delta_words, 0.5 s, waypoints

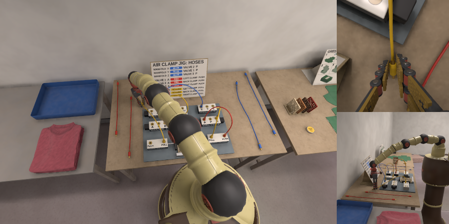R -205 1080 715, 5 100 -7, -83 0 -56, 15. Base. Camera 1108, 0 86 51, 100 0 0

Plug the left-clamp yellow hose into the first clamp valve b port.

R right 1 up 32 near 1 tipaway 0 close 15 B501500500
